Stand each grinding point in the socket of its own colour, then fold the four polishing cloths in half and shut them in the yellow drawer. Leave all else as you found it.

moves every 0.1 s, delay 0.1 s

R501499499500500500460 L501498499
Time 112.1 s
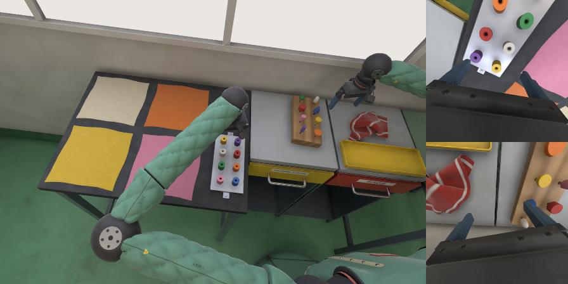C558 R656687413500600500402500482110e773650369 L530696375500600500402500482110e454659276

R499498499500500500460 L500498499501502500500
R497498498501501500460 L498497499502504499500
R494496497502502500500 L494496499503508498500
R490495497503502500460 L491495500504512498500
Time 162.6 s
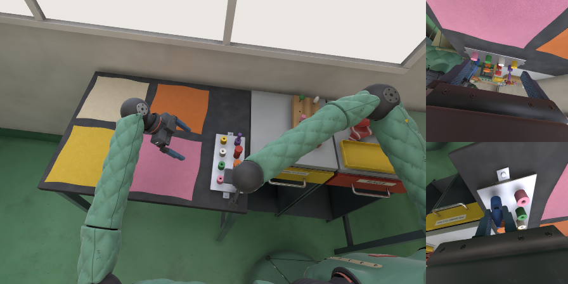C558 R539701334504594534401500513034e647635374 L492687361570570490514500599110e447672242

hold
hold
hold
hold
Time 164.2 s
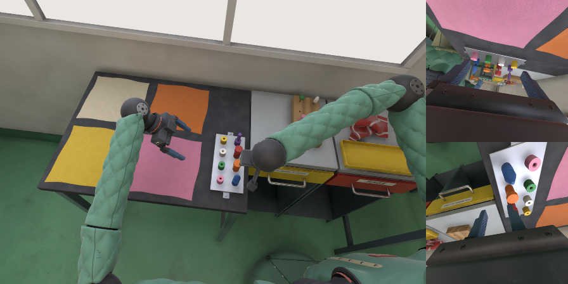C558 R554685345504594534401499513044e669628380 L492687361570570490514500599110e447672242

R544499515
R545499516
R545499515
R546498516
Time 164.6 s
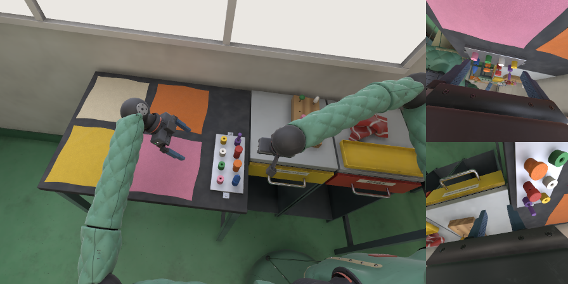C558 R568685355504594534401500513044e683630383 L492687361570570490514500599110e447672242

R544499515
R544499515
R544499516
R546498516
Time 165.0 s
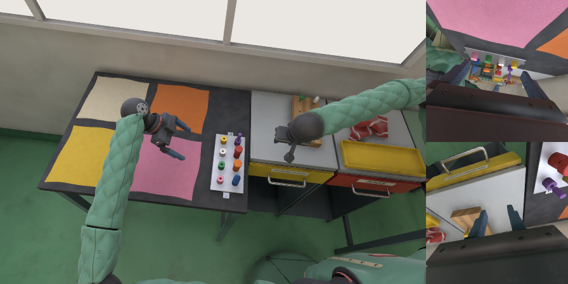C558 R586685369504594534401500513044e707633385 L492687361570570490514500599110e447672242

R545498515
R545498516e538508487
R545499516e538507485
R545499515
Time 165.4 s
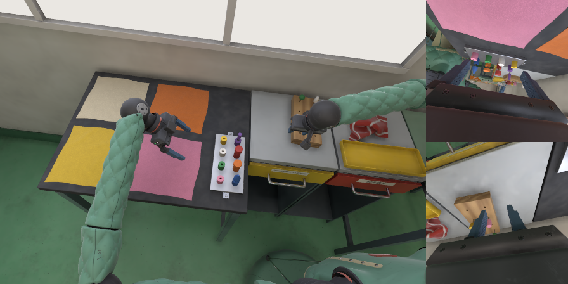C558 R601685381504594534401500513044e726636384 L492687361570570490514500599110e447672242

R545499515
R545499516
R544499516
R544502515
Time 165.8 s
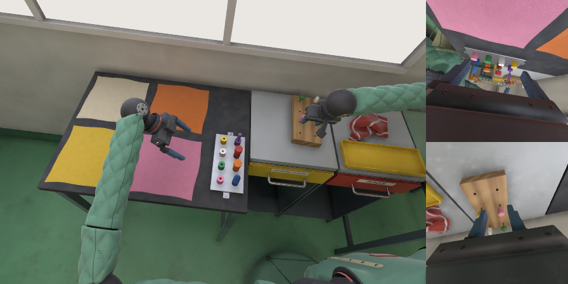C558 R615685391504594534401500513044e739639382 L492687361570570490514500599110e447672242

R540507513
R530514510
R517520505
R507524502e502513502
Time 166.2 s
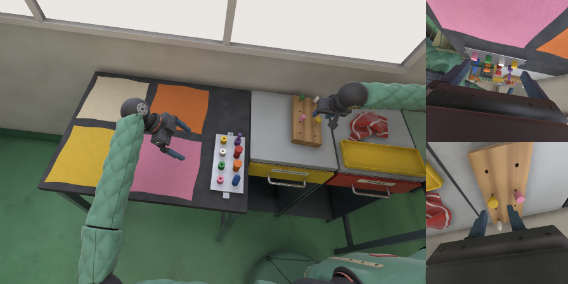C558 R629689401504594534401500513044e752644378 L492687361570570490514500599110e447672242

R503523500e498511504
R501518498
R501512498
R501506499
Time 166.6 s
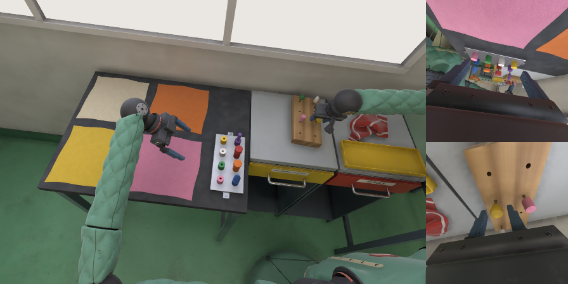C558 R630699402504594534401500513044e754649379 L492687361570570490514500599110e447672242

hold
hold
hold
R501499499500500500495
hold
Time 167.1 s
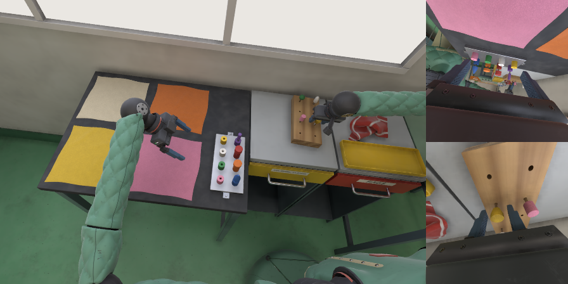C558 R630700402504594534401500513044e754649379 L492687361570570490514500599110e447672242

hold
R500498499500500500495
hold
R500499499500500500495
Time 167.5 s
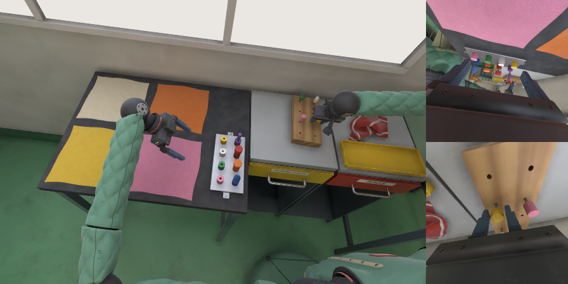C558 R630700402505594534401500513034e754649379 L492687361570570490514500599110e447672242

R501499499
R501499499500500500495
hold
R501499498500500500495
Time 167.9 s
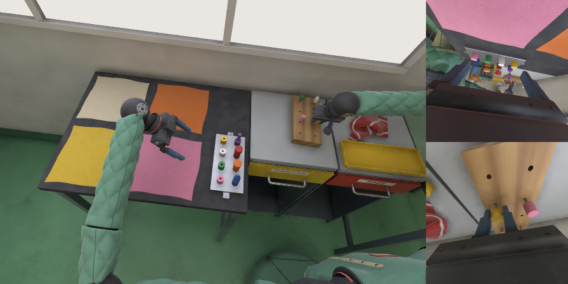C558 R630700402505594534401500513025e754649379 L492687361570570490514500599110e447672242

hold
R501498499500500500495
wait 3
R501494498
R501488498
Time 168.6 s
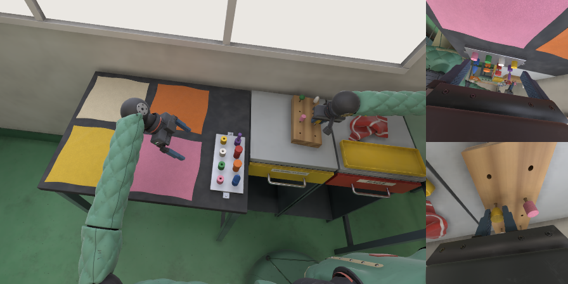C558 R630700402505594534401500513024e754649379 L492687361570570490514500599110e447672242

R501480499
R499473499
R489470500
R478474500
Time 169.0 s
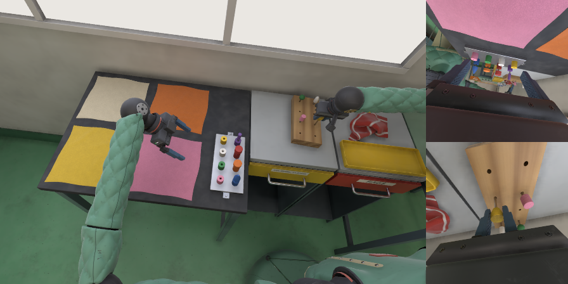C558 R630693402505594534401500513024e754646378 L492687361570570490514500599110e447672242

R465482502e467487521
R457490502e460490525
R452493502e455493527
R451494502e454495526
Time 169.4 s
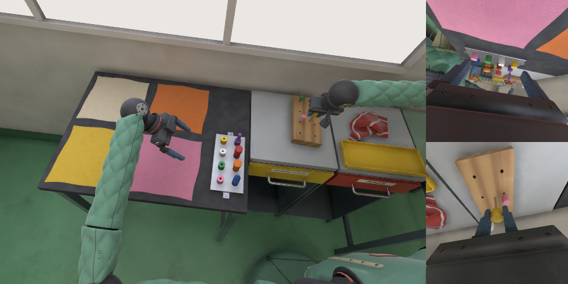C558 R614685399505594533401501513024e735639383 L492687361570570490514500599110e447672242

R452494502e453496524
R452494501e452496522
R452494501e452496520
R452494502
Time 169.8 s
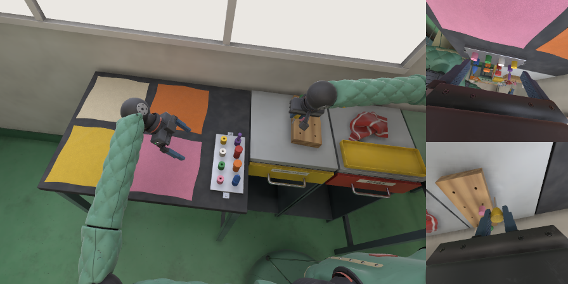C558 R595684394505594533401501514024e715636385 L492687361570570490514500599110e447672242

R452495502
R453495502
R453495502
R453494501
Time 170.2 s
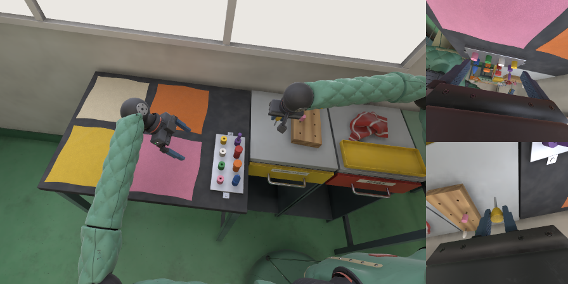C558 R574682390505594533401501514024e695634385 L492687361570570490514500599110e447672242

R453494501
R453494501
R452495502
R452495502
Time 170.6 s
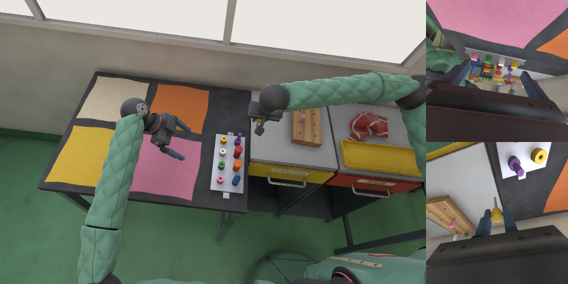C558 R555680385505594533401501514024e675632383 L492687361570570490514500599110e447672242

R453495502
R457497501
R468505500
R479513500
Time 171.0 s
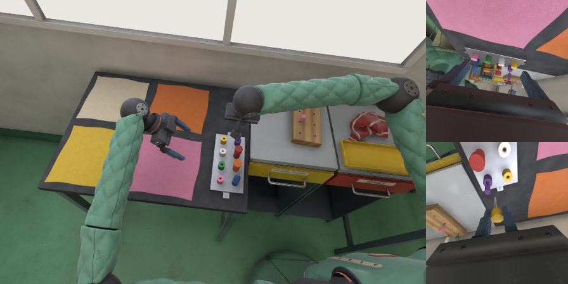C558 R536680381505594533401501514024e658633378 L492687361570570490514500599110e447672242

R487518500
R490520500
R493516500
R495510499
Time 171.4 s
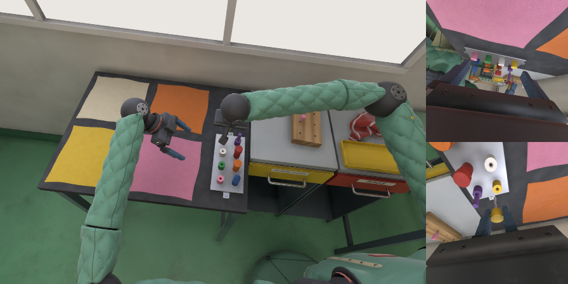C558 R530688380505594534401501513024e653637377 L492687361570570490514500599110e447672242

R497504498
hold
hold
hold
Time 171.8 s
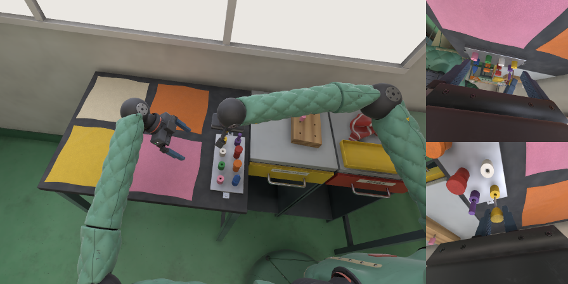C558 R529690379505594534401500513024e652637377 L492687361570570490514500599110e447672242

hold
R501499499
R500500499
R499502499
R499503499
R500504499
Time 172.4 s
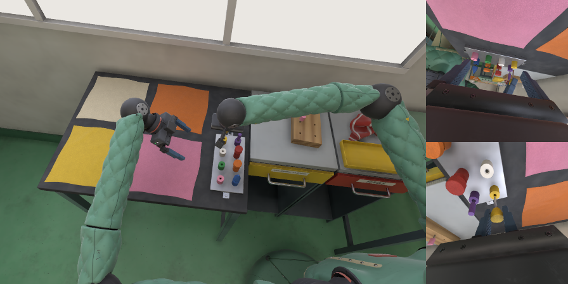C558 R528691379505594534401500513024e652638377 L492687361570570490514500599110e447672242

R501504499
R502504498
R502504498
R501504499
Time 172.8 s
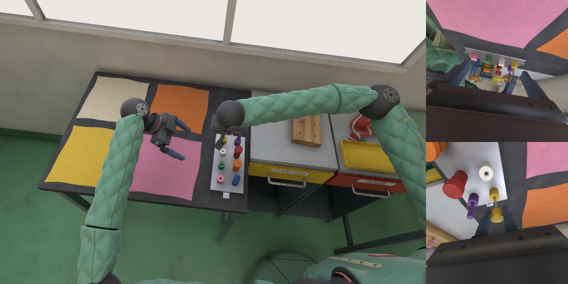C558 R528693379505594534401500513024e652639378 L492687361570570490514500599110e447672242

R500504499
R500504499
R500504498500500501500
R500504498
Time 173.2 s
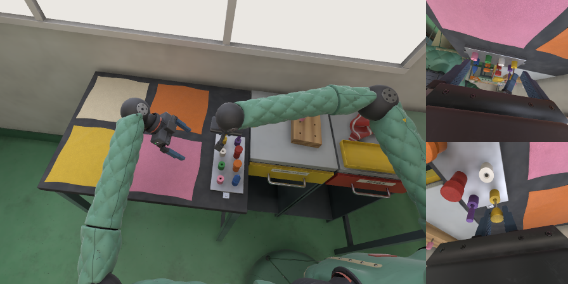C558 R529696380505594534401501513024e652640378 L492687361570570490514500599110e447672242

R501504499
R501504499
R500504499
R500503499
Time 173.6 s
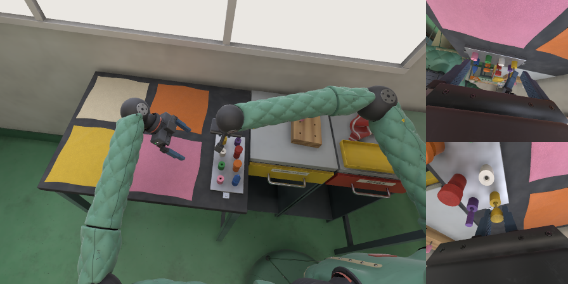C558 R529698379505594534401500513024e652642378 L492687361570570490514500599110e447672242

R500502499
R500502499
R500502499
R500502499
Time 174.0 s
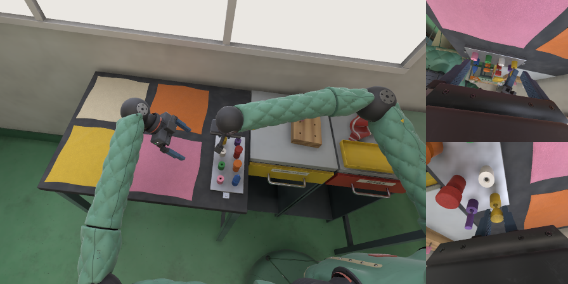C558 R529699379505594534401500513024e652642378 L492687361570570490514500599110e447672242

R500502499
R500502499
R501498499
hold
hold
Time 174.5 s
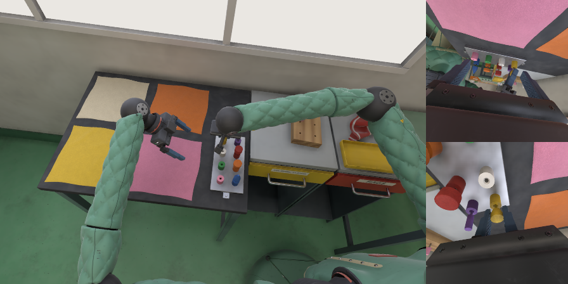C558 R529700379505594534401500513024e652642378 L492687361570570490514500599110e447672242

hold
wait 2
R500498499500500500515
hold
hold
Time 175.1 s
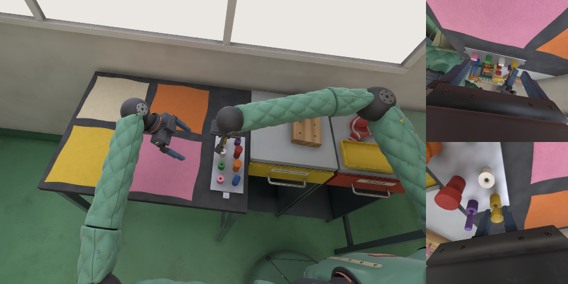C558 R529700379505594533401500513028e652643378 L492687361570570490514500599110e447672242

hold
hold
hold
hold
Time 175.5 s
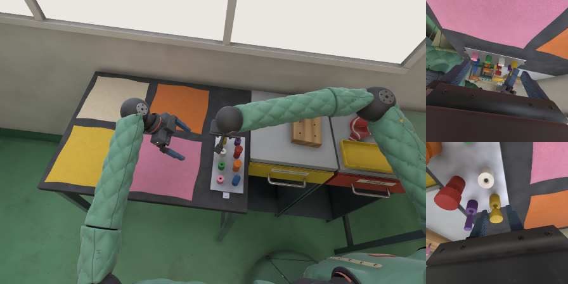C558 R528700379505594533401500513039e652642378 L492687361570570490514500599110e447672242

hold
R501493499
R501486499
R501476499501500500500
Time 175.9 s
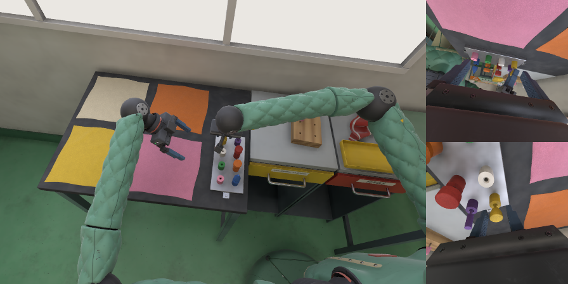C558 R528697380505594533401500513039e652641378 L492687361570570490514500599110e447672242

R504470499501500500495
R514469501
R527476503
R539484506
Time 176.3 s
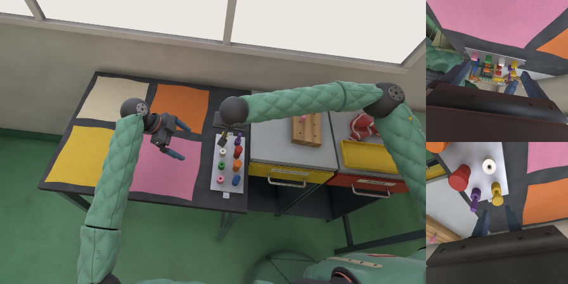C558 R533687382505594534401500513034e657636378 L492687361570570490514500599110e447672242

R545492506
R547497507
R547498507
R549498507
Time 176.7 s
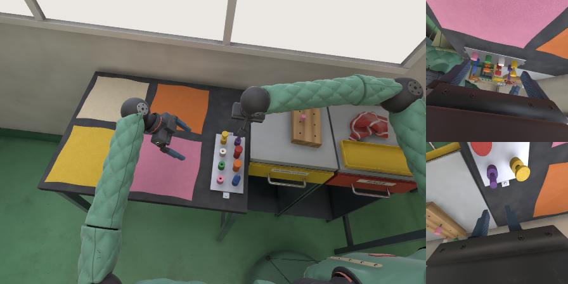C558 R548685389504594534401500513034e670635382 L492687361570570490514500599110e447672242

R549499506
R548499507
R549499507
R549498507
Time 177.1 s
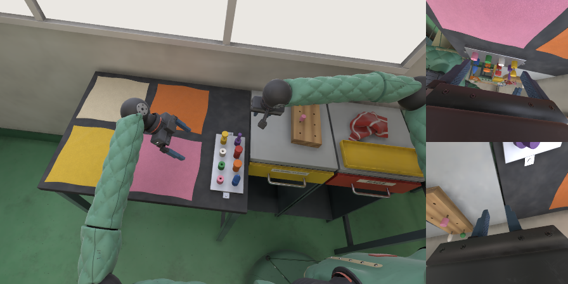C558 R566685398504594534401500513034e688636386 L492687361570570490514500599110e447672242

R548498507
R549498507
R548499506
R548499507
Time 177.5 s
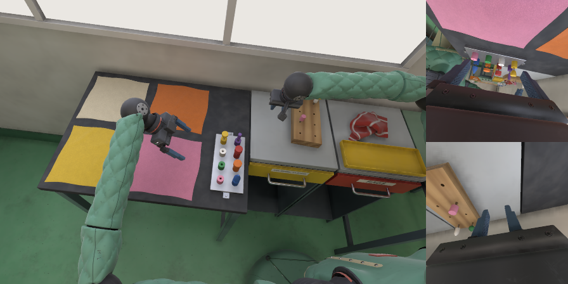C558 R585685406504594534401500513034e707637387 L492687361570570490514500599110e447672242

R549499507
R548499507
R548499507
R548499507
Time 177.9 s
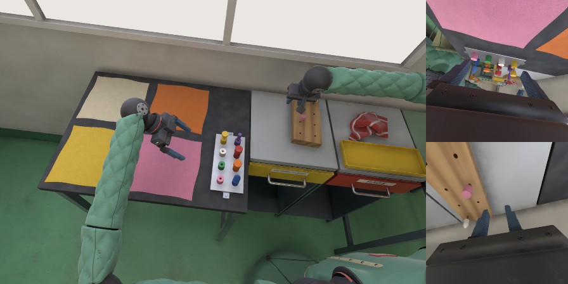C558 R603685415504594534401500513034e725640385 L492687361570570490514500599110e447672242

R549498507
R549498507e530506483
R548499507e528506483
R546503507e525509485
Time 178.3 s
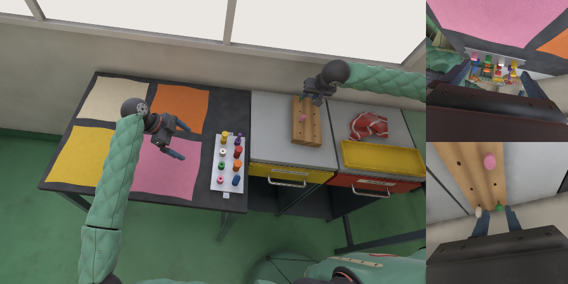C558 R621685424504594534401500513034e741642382 L492687361570570490514500599110e447672242

R542508506e522511487
R530515504
R518521502
R507525500
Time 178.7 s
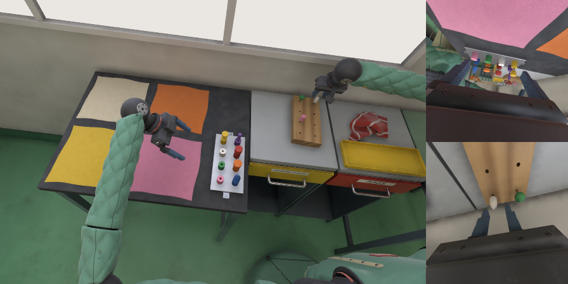C558 R635691431504594534401500513034e754647378 L492687361570570490514500599110e447672242

R502524499
R500519499
R500513499
R501506498
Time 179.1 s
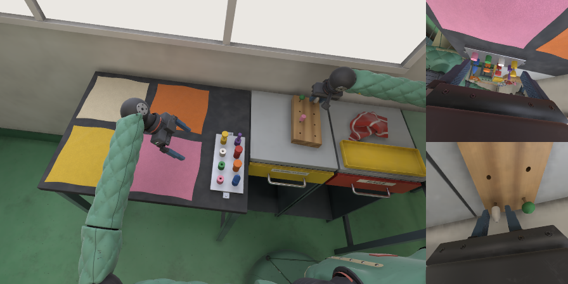C558 R635700431505594534401500513034e755651379 L492687361570570490514500599110e447672242

hold
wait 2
R501498499500500500495
R502499499
hold
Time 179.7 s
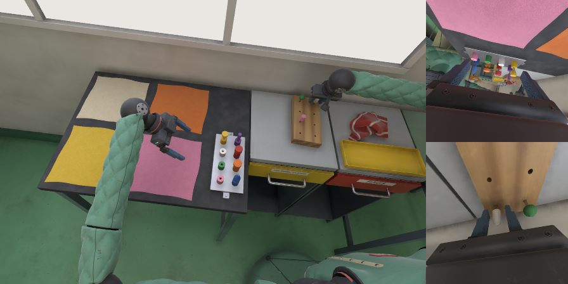C558 R635701431505594534401500513034e755651379 L492687361570570490514500599110e447672242

R502499499500500500495
R501498499
R501498499500500500495
hold
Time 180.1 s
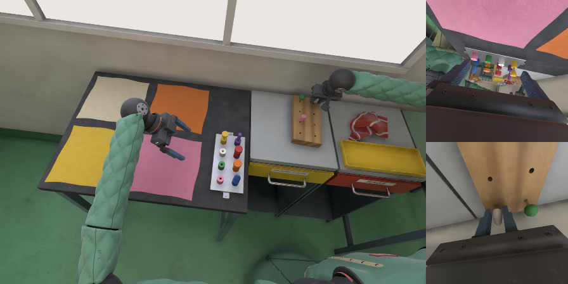C558 R636701431505594534401500513019e755651379 L492687361570570490514500599110e447672242

R501499499500500500495
hold
R500499498500500501495
hold
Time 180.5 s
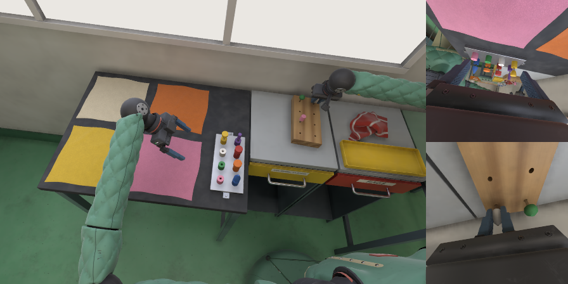C558 R636701431505594534401500513017e755651379 L492687361570570490514500599110e447672242

R501498499500500500495
R501494499
R501488499
R501479499
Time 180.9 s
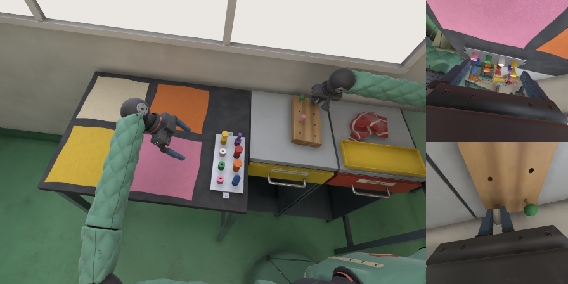C558 R636700431505594534401500513017e755651378 L492687361570570490514500599110e447672242

R499472498
R489470495
R477473492
R465483490
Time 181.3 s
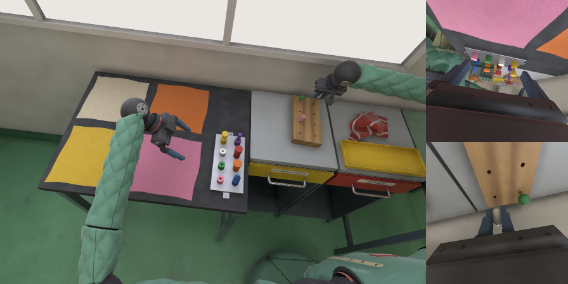C558 R633689429505594534401500513017e752645379 L492687361570570490514500599110e447672242

R457490488e468491521
R453495486e465491522
R452495485
R452495485
